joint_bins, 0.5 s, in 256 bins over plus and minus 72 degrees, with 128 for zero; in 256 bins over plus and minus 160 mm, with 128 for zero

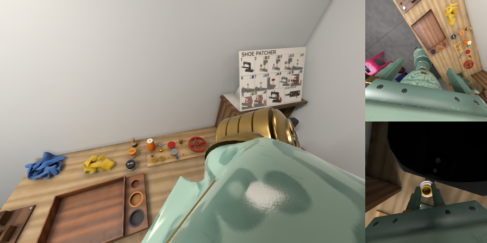R joints -37 17 74 98 67 -105 77, -28 -676 880, -6 -25 -97, -96 27 -1, 26. L joints 140 12 -100 76 -91 126 -160, 410 38 1367, 0 0 -100, 0 -100 0, 110. Torso joints 404. Base. Head -60 42. Camera 86 -72 1448, 37 -64 -67, -87 -50 0

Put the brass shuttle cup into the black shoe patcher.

128 128 128 128 128 128 128 86 128 128 128 128 128 128 128 255 128 128 128 128 128 128
